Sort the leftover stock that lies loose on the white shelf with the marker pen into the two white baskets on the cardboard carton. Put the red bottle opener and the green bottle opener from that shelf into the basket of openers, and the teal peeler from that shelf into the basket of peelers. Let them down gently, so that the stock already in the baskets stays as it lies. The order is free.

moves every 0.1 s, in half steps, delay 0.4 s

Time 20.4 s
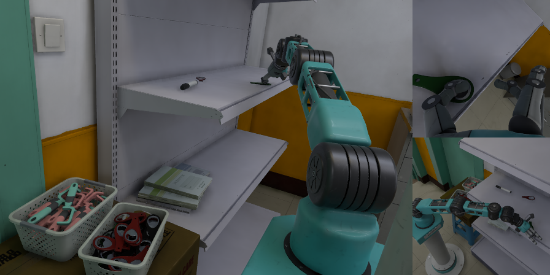C520 R574548578498561579586461533038t500473607i519583611m500526609r481586608

R474508460494500499500
R470508455494500499500
R468508449493500497500t500496501
R467508445493500497500
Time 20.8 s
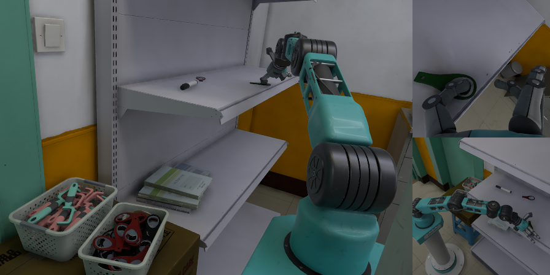C520 R572548574498563578586461534037t500474607i519583611m500526609r481586608

R461508439492498499500t500496501
R462508436492500499500
R459508436492500499500t500496501
R458508434492500499500t500496501
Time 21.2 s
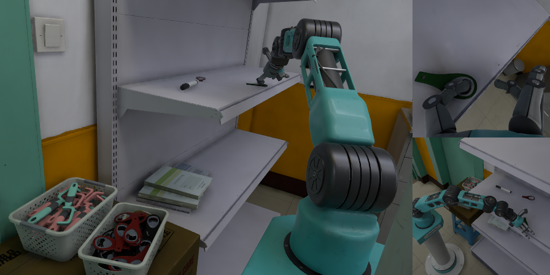C520 R566548564498566575586463535037t500474607i519583611m500526609r481586608

R458508432492498499500
R457508430492498499500t500496501
R458508432492500499500
R458508434492500499500
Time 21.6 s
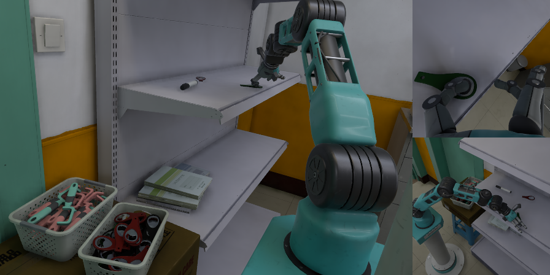C520 R558548551498569572586464537038t500473607i519583611m500526609r481586608

R459508436492500499500
R461508439492500499500
R465508444493500497500
R467508447493498497500
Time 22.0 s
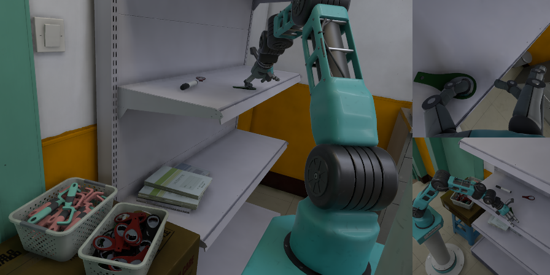C520 R551549539498573569586466538039t500472608i519583611m500526609r481586608

R472508454493498497500
R474508460
R478508466496500498500
R483508473
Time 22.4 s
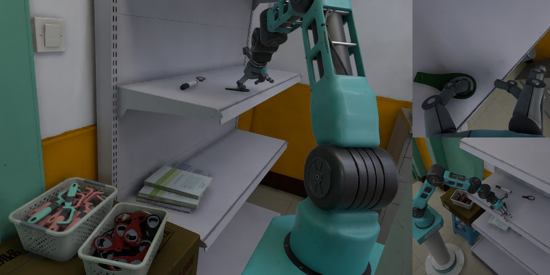C520 R543549526498576565586468540039t500472608i519583611m500526609r481586608

R489508481
R491506487
R495506494499500498500t500498501
hold
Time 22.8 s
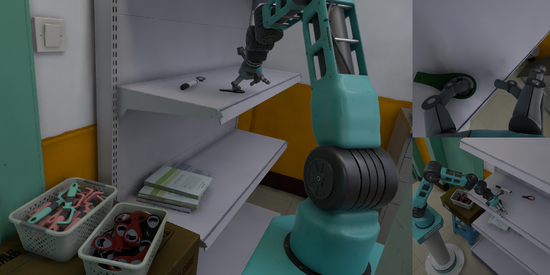C520 R538549518498578562586469541039t500472608i519583611m500526609r481586608

hold
R497498500498498497500
R497490500496494495500
R497484500494488492500t500499500
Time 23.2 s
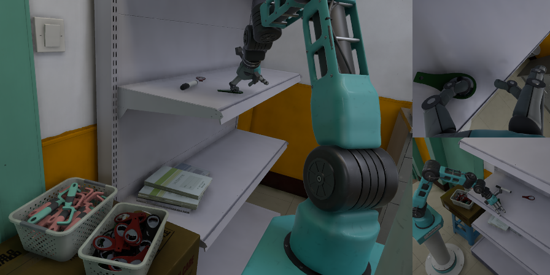C520 R537549516498579562586470541040t500472608i519583611m500526609r481586608

R496482498492484489500t500501499
R489486498488476487500t500502499
R482490496486472483500
R481494494484470482500
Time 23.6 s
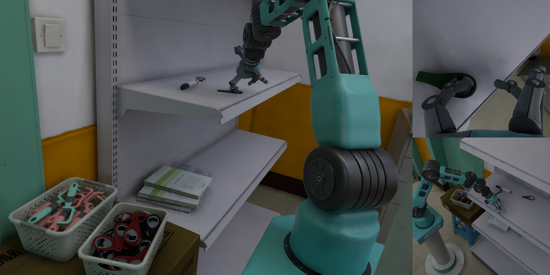C520 R537548516498580560583468546041t500470609i519583611m500526609r481586608

R480498492486468483500
R480500492484466485500
R478502494484466485500
R478502494484466485500
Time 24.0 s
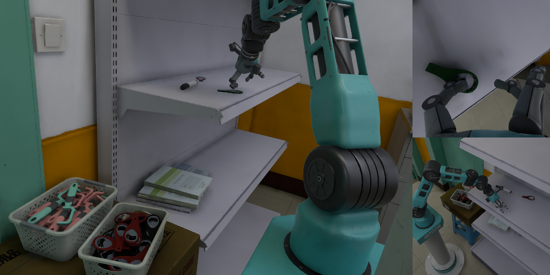C520 R534545515497586551569465563039t500472608i519583611m500526609r481586608

R478502494483466487500
R478500494485466489500
R478500494485466489500
R477502492485466489500
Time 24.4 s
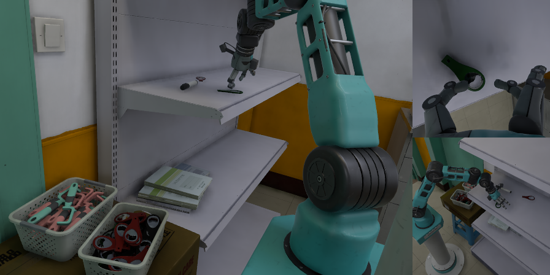C520 R529546513496591540547466581039t500472608i519583611m500526609r481586608

R480502492485464489500
R480502492484464492500
R480502492484466492500
R481502494485468493500
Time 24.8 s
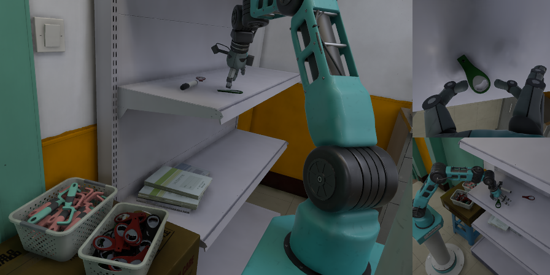C520 R525546511495596529523473594039t500472608i519583611m500526609r481586608

R482502496488472494500
R488502497492478496500
R490500497493484497500
R496500498
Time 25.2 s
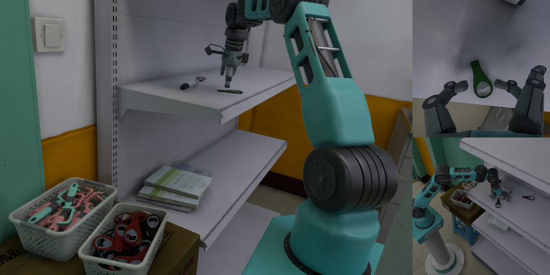C520 R521546510495598517497483599039t500472608i519583611m500526609r481586608

hold
R499500498500500500500
hold
hold
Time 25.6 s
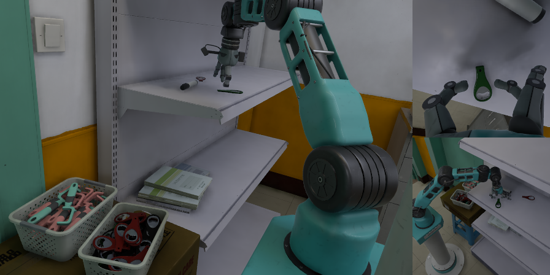C520 R519546509496599511485488598039t500472608i519583611m500526609r481586608

hold
R501508502497500500500
R502516503493498497500
R502522503493498497500
R501524504493498497500
R502522503
R502518503
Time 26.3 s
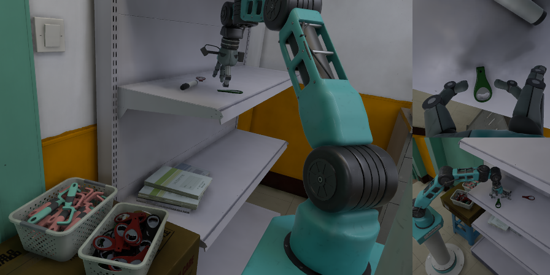C520 R519547509496599510485490598039t500472608i519583611m500526609r481586608

R501510502
R501512502
hold
Rt500500501
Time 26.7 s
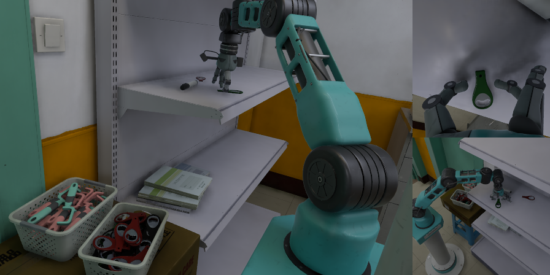C520 R519552510498600506483494598039t500472608i519583611m500526609r481586608

Rt500500502
hold
Rt500501502i500503497m500498500
Rt500504501m500495500
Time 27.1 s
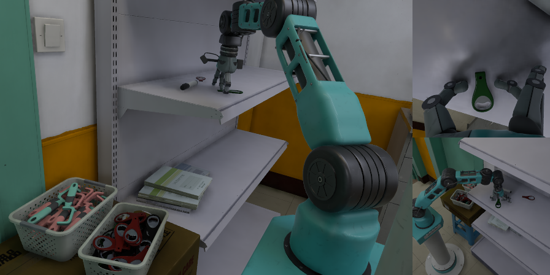C520 R519553510498600506483494598039t500473607i519583611m500526609r481586608

hold
Rm500495500
Rt500503501m500495500
Rm500495500
Rt500502501m500495500
Rt500503501m500495500
Rt500503501m500495500
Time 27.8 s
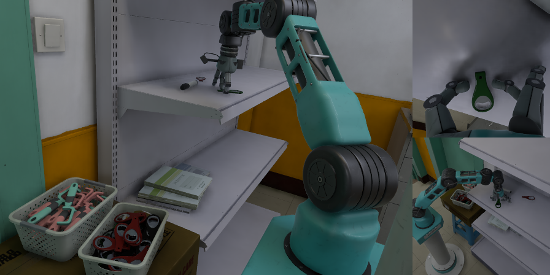C520 R519553510498600506483494598031t500475606i519583612m500521609r481586608

R498506501t500504501m500495500
Rt500504501m500495500
Rt500504501m500495500
Rt500504501m500495500
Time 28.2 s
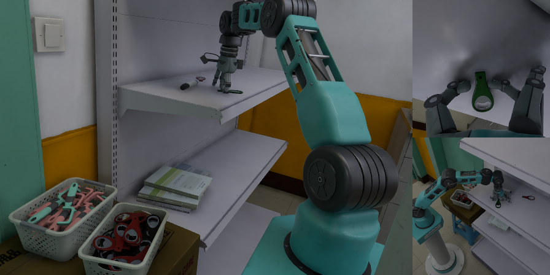C520 R519553510498600506483494598023t500478606i519583612m500515609r481586608

Rt500500501i500503497m500497498
Rt500503499i500501499m500492495r500497502
Rt500506497i500498501m500488491r500495505
Rt500507497i500496503m500488492r500495504
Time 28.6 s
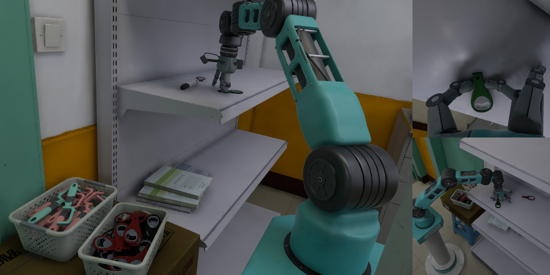C520 R519553510498600506483494598015t500481606i519583612m500511609r481586608

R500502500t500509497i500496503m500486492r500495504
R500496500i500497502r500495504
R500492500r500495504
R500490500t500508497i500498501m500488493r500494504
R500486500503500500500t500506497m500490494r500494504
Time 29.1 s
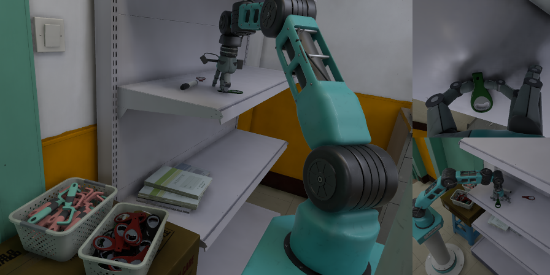C520 R519553510498600506483494598014t500481606i519578615m500510609r481582612

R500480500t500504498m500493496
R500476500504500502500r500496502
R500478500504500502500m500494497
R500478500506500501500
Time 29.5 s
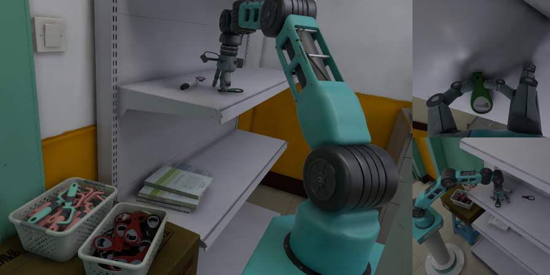C520 R519552510498600506483494598013t500482607i519573619m500510609r481577616

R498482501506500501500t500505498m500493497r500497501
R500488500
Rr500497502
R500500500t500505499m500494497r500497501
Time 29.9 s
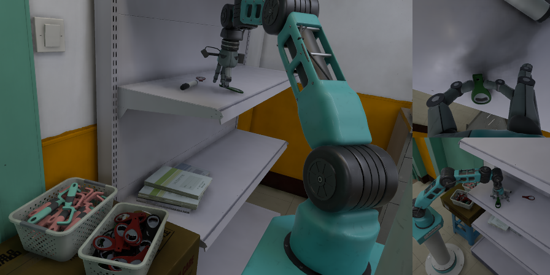C520 R519547510496600509483490598013t500482607i519571620m500509609r481571620

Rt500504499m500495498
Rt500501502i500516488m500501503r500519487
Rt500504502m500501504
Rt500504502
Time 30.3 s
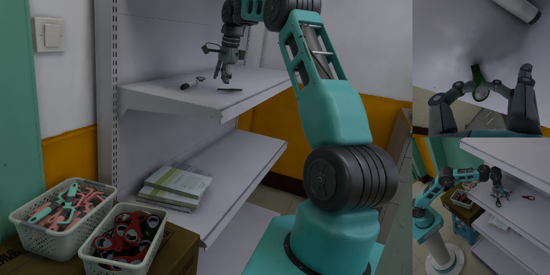C520 R519545510496599511484488598003t500485606i519571620m500503607r481568621

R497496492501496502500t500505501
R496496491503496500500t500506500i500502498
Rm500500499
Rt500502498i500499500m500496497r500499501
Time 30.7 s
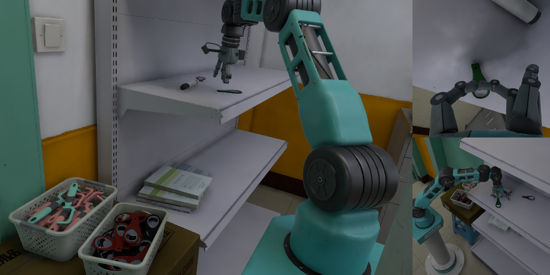C520 R519545510496599511484488598000t500488607i519583612m500503609r481582612

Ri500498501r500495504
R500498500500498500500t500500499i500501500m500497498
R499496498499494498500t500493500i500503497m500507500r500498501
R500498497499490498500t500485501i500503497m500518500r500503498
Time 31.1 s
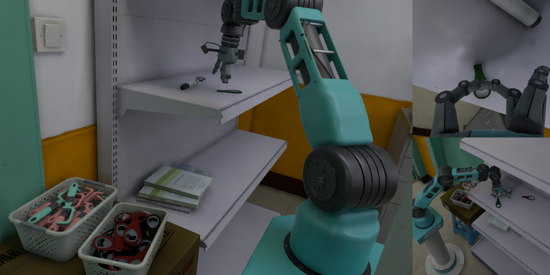C520 R519545509496599512482487597000t500493609i519585610m500504610r481586608

R500506497499488498500t500481501i500503497m500522500r500504496
R502510499499490498500
R500508500499494498500
Rr500501499
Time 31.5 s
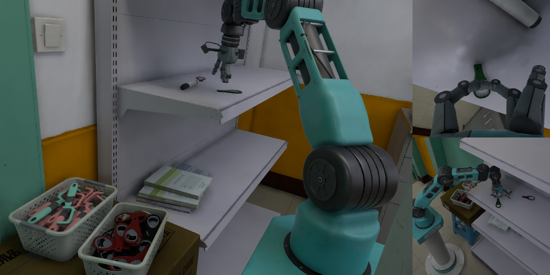C520 R518544509496599512479488597002t500489608i519583611m500506609r481582612

Rr500500501
Rt500499500
Rr500500501
hold
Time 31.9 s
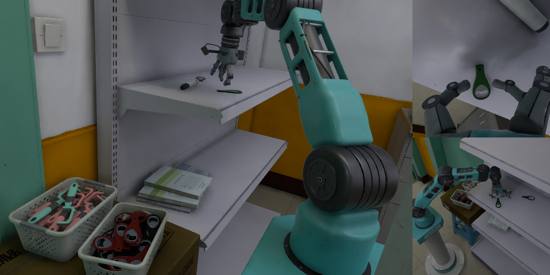C520 R519545508496599511473489596036t500474609i519586609m500525609r481585608

R500504500
R498512501497500500500r500501499
R500520503494500499500
R500526503493502497500
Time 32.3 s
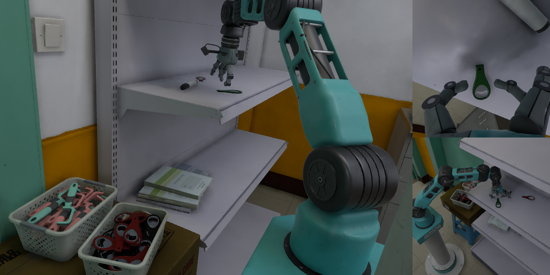C520 R519545508496599511473489596039t500472608i519586609m500526609r481586609

R501526502493502497500
R498522501t500500499
R501518502
R500516500
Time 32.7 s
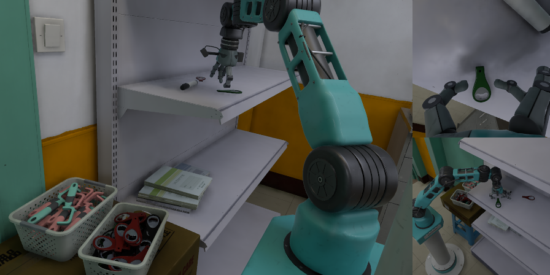C520 R519548509497600508473491596039t500472608i519586609m500526609r481585610

R501512502
Rt500500501
hold
Rt500500502
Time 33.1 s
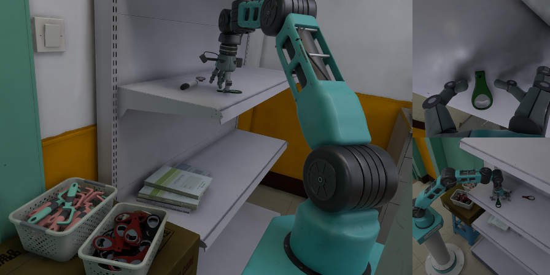C520 R518552509498600506474494596039t500472608i519586609m500526609r481585610

hold
Rt500503502m500497500
Rt500504502m500495500
Rt500504501m500495500
Rm500495500
Rt500503501m500495500
Rm500495500
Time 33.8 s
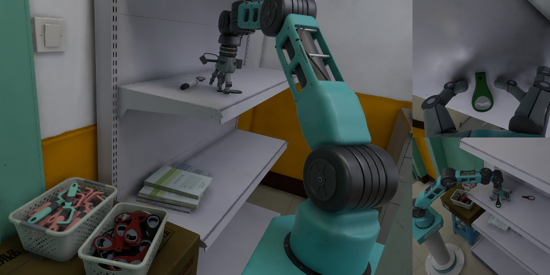C520 R519553509498600505474494596037t500473606i519586609m500525609r481585610

Rt500503502m500495500
Rm500495500
Rt500503501m500495500
Rt500504501m500495500
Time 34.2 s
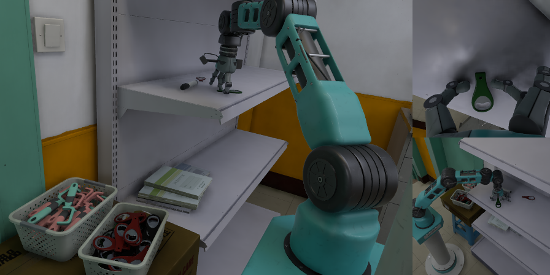C520 R519553509498600506474494596028t500476606i519586609m500519609r481585610

Rt500504501m500495500
Rt500504501m500495500
Rt500501502m500499500
Rt500501500i500499501m500495497r500501499
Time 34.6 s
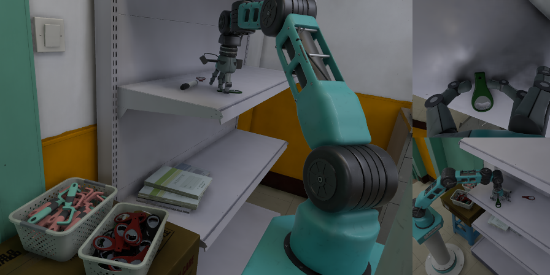C520 R519553509498600506474494596021t500478607i519586609m500514609r481585610

Rt500504498i500497503m500491494r500498501
Rt500507497i500495504m500487491r500495504
Ri500495504m500488492r500494505
Rt500509497i500495504m500486492r500495503
Ri500495504r500496502
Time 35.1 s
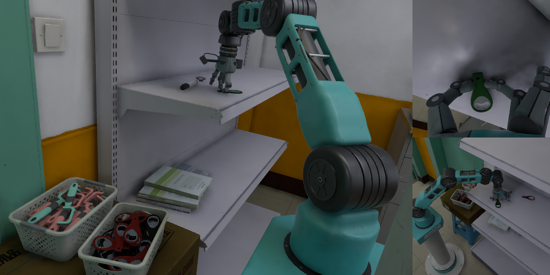C520 R519553509498600506474494596014t500481607i519585609m500510609r481585610

Ri500494504r500496502
Ri500494504r500494504
R500504500
R500500500i500494503
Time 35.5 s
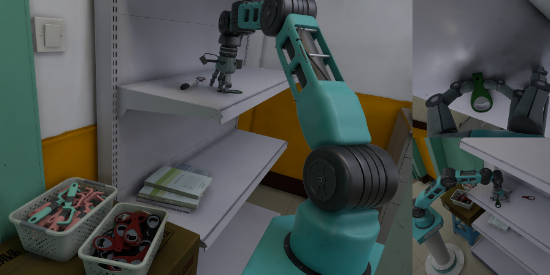C520 R519553509498600506474494596014t500481606i519580613m500510609r481578615

R500498500
R500494500i500494503r500494503
R500492500i500494503r500495503
R500488500500500500500r500495503
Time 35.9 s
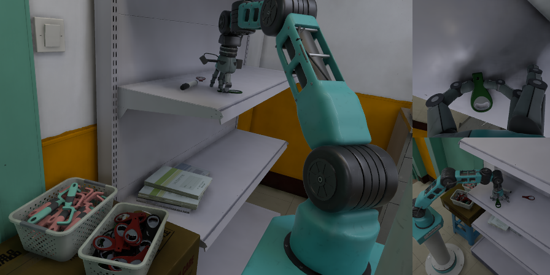C520 R519553509498600506474493596013t500481607i519576616m500510609r481577616

R500486500503500500500i500496502r500495502
R500482500
R500482500504500502500i500497502
R500480500504500502500r500498501
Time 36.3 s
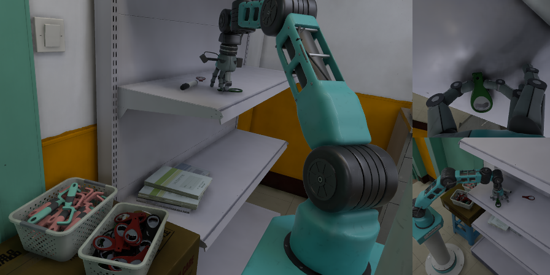C520 R519552509498600506474493596013t500482607i519570619m500510609r481571619

R500480500504500502500
R500482500503500500500
R500488500503500500500
R500494500
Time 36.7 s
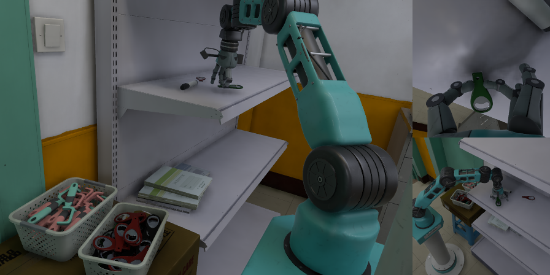C520 R519548509497600509474490596013t500482607i519566621m500510609r481567621

hold
hold
R494492492504500502500
R487484482508500504500
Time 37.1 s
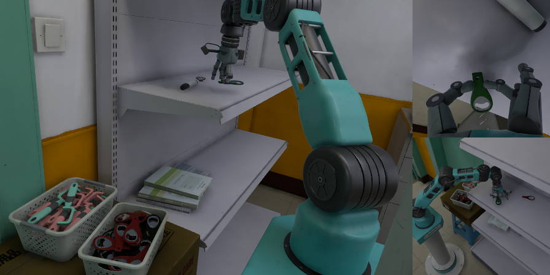C520 R519545509496599511474488596013t500482607i519566622m500510609r481565622

R478472466512498506500
R467468455515498507500
R455470434517498510500
R441482419517498513500
R437490410514498512500
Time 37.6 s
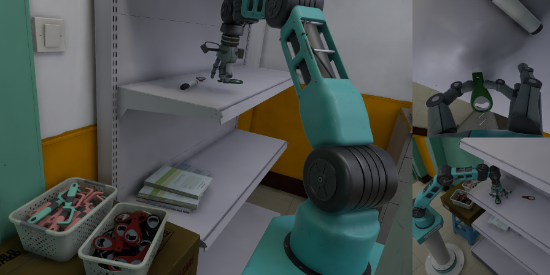C520 R517543507494599514474484595013t500482607i519566622m500510609r481565622

R433496408508498511500
R433498408504498509500
R433498408500496507500
R433500408497496507500
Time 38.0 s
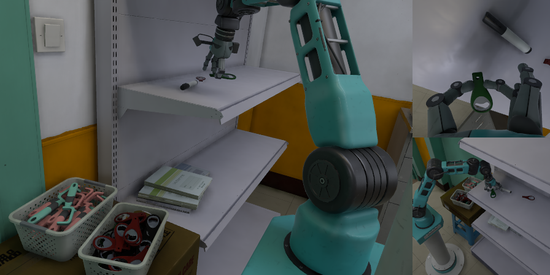C520 R507538493487596526474472592013t500482607i519566622m500510609r481565622

R433502408496498505500m500487492
R433510408496498505500
R434518409496496505500
R438534414494496505500
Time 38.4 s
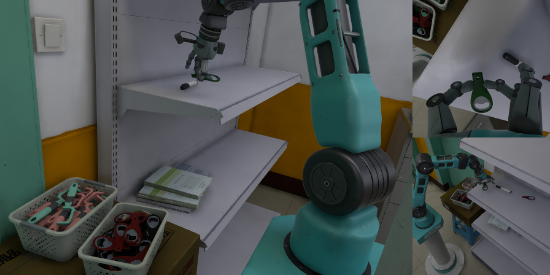C520 R495538476481594528475467591013t500482607i519566622m500510609r481565622

R441548419494496505500
R448568429495498504500
R454580437495498504500
R464594450494496502500
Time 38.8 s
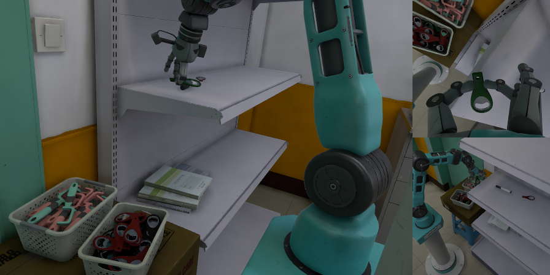C520 R480540454476594525474469591013t500482607i519566622m500510609r481565622

R471600459492496503500
R479608471492496503500
R485608479494498502500
R493600487496498501500
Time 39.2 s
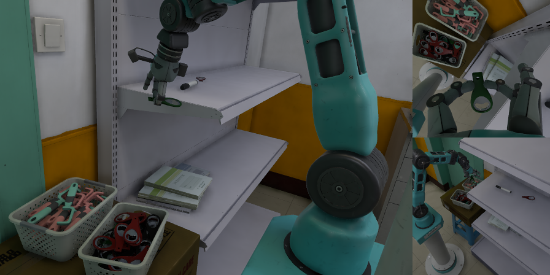C520 R470553441474594522473471592013t500482607i519566622m500510609r481565622

R497586492496498501500
R498566497496498501500
R499548498
R500526500498500501500
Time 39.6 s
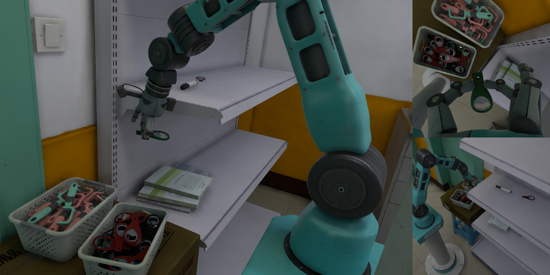C520 R465577434473595516471476593013t500482607i519566622m500510609r481565622

R501510502
hold
R500500500
hold
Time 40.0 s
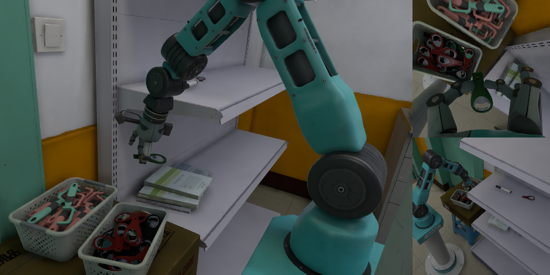C520 R465589433472595514470478593013t500482607i519566622m500510609r481565622

hold
R498504494501504502500
R498508487501510502500
R495516476500518503500
R493524466501524504500t500509495m500487493
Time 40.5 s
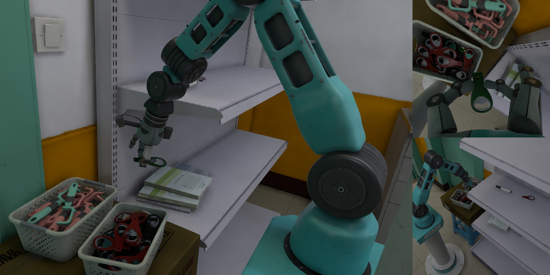C520 R465590433472595514470478593013t500482607i519566622m500510609r481565622

R490532455502530506500
R489534451502534506500
R488536449500538507500
R488536449501538509500
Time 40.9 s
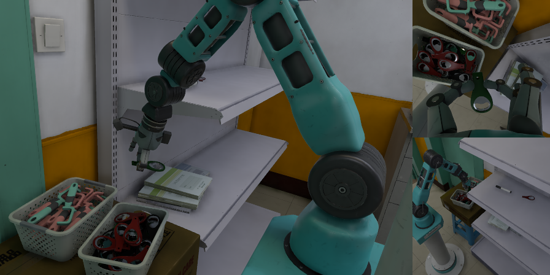C520 R464593429471594517482477596013t500482607i519566622m500510610r481565622

R488536449501536509500
R488536449500536507500
R488534449500538507500
R489536451503538508500
